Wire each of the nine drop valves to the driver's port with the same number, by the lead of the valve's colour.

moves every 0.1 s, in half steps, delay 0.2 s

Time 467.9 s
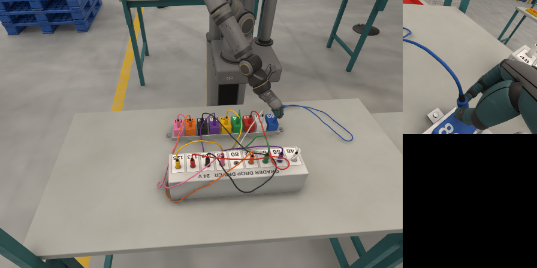C546 R569666433532594514540500408003t512528604i513550605m506538553e503570492

hold
hold
R500500500
R500502500
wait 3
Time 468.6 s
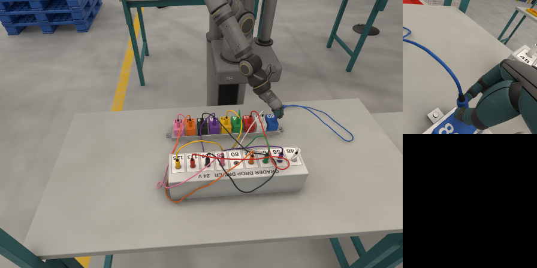C546 R569666433532594514540500408003t512528604i513550605m506538553e503570492

R496500500
R494502498500500502500
R488500495498500506500
R484498493497500508500
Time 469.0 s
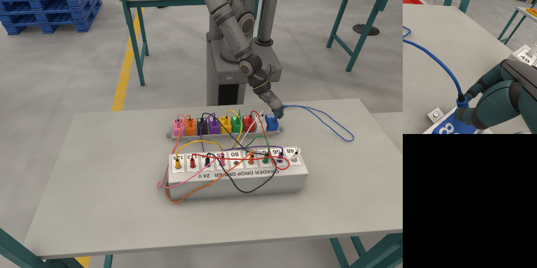C546 R569666433532594514540500408003t512528604i513550605m506538553e503570492

R478496492495500510500
R477498490495500510500t499509498i502490497
R478500492t499511497i502489496
R482500493498500506500t499512496i502487495
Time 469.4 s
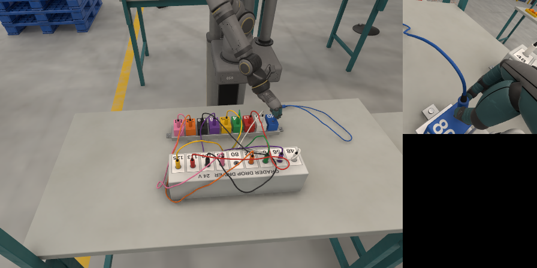C546 R567665432528595512540500408003t512529604i513550605m506538553e505568493

Rt501514495i502486494
R496500498t502516494i502485494
R502498500t503517494i503485494
R506498502
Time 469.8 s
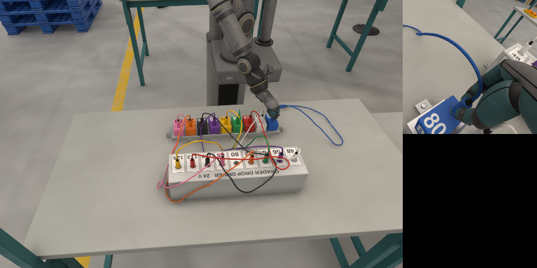C546 R565665431526596511540500408003t510528604i514549604m506538553e505567494

R508498503
R508500503t503514495i500487495
R504502500t503509497i498492497
R502506500t504507498i499494498
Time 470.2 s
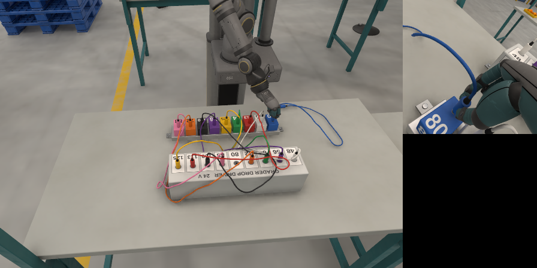C546 R566665431525596511540500408002t510529604i516549605m506538553e507566494

R498508500
R496510500t503509498i501493498
Rt502510497i501491497
Rt502512496i501489496
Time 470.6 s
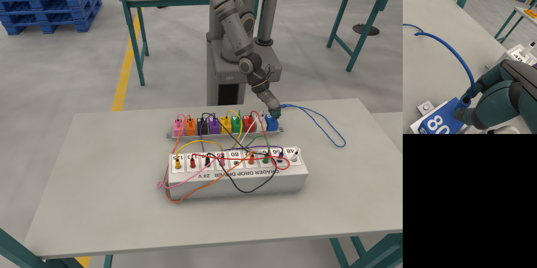C546 R566666431525596511540499408003t512528604i514550605m506538553e508566493

Rt502514495i502487495
Rt502515495i502486495
Rt502517494i502484493
hold
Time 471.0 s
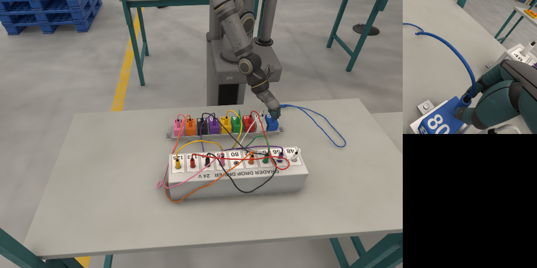C546 R566666431525596511540499408002t512529604i514550605m506538553e508566493

hold
Ri503485494
hold
Rt503521492i504481492
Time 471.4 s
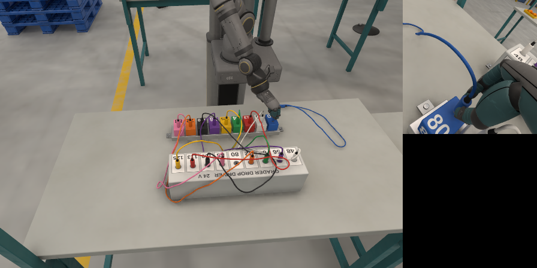C546 R566666431525596511540499408002t512529604i513549604m506538553e508566493

R498508498t504526488i504475488
R498510498t504527487i505475487
R498514498
R498514500i505474486
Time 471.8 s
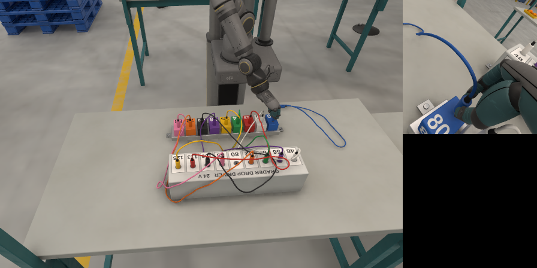C546 R566666431525596511540499408002t512529604i513549605m506538552e508566493

R498514500
R498516500
R498518498
R498518498
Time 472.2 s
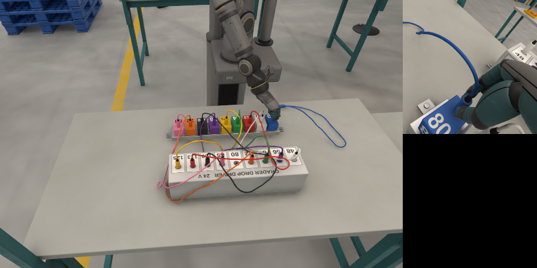C546 R566667431526596510540499408001t512530604i514549605m506538552e509566492

R498512500
hold
hold
hold
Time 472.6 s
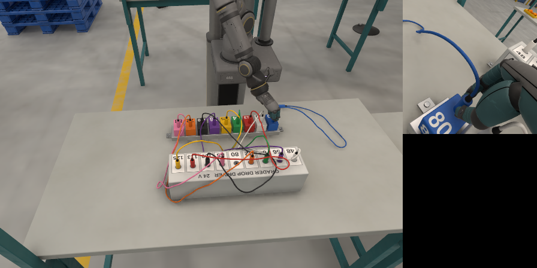C546 R566668431526596510540499408001t512530604i514549605m506538552e510566491

R498502500t503519493i503481492
R498496500t501506498i501494498
R498494500t500499500i500501500
R498494500t500499500i501501500
R498480498t500498500i500501500
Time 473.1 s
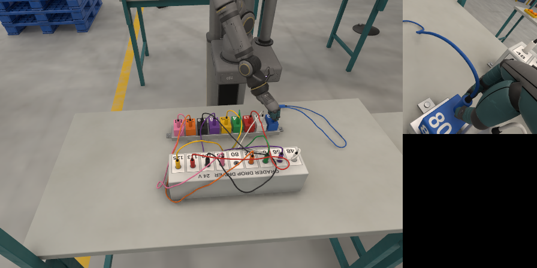C546 R566668431525596511540500408003t512529604i514551605m506538552e509566492

R496460494t500500499i500499500
R501428484498502506500t500497500i500503500
R510398477495504512500t501493500i500506500m500499504
R530384466490508523500i499505500m500500505
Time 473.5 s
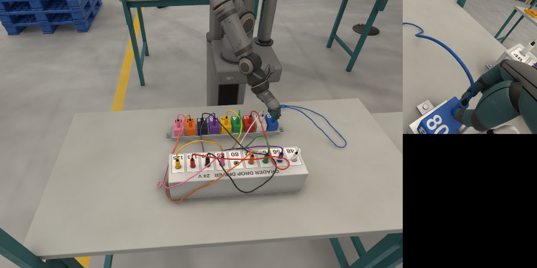C546 R566665431525596511540500408006t512527604i514552605m506538552e507567493

R551384461488512531500m500500505e592436534
R575394463485514539500t500499500i499501500m500500505e635428525
R594406474483516541500m500500502e647438522
R608424505483516543500m500500502e642452528
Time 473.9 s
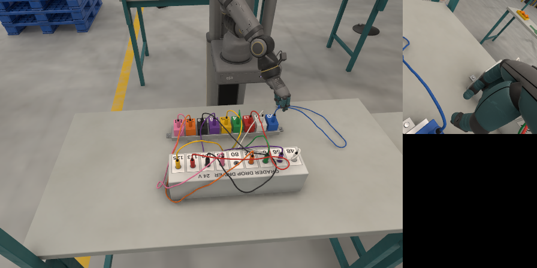C546 R569648426514599506536500407014t512521604i513557605m506537557e508562500

R612444540483518543500m500500502
R603470573485518543500
R590496596485518543500
R571526609485516545500m500500501
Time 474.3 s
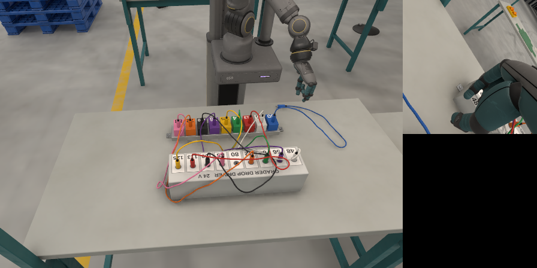C546 R587636428488599497526500404014t512521604i513558605m506537561e534553504

R552550612487516545500m500500501
R532570611489516545500
R519584606489518545500
R507594603491516545500
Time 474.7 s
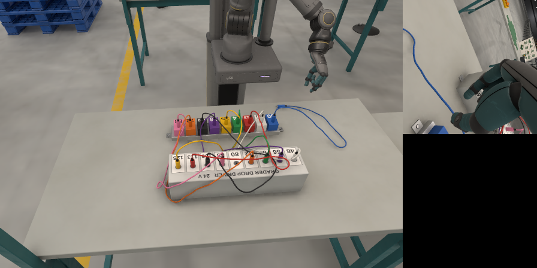C546 R596642445464593493518499402014t512521604i513558605m506537562e543556497

R501602598493516548500
R498608590495516548500
R494612580495516546500
R494602560496512536500
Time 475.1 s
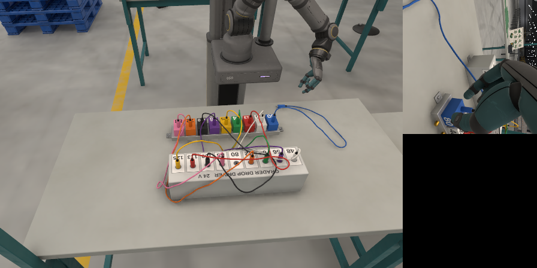C546 R596655458445583493510498400014t512521604i513558605m506537562e554563487

R495586542496508524500
R496556522
hold
hold
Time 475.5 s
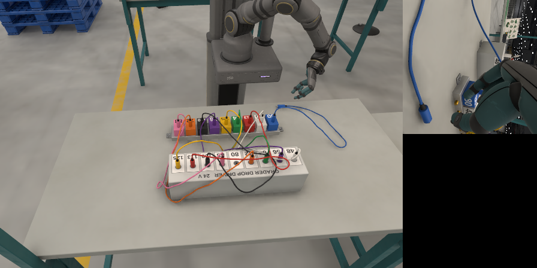C546 R595671468430571496503497400014t512521604i513558605m506537562e572580480

hold
R498500500
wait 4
R496498500
hold
hold
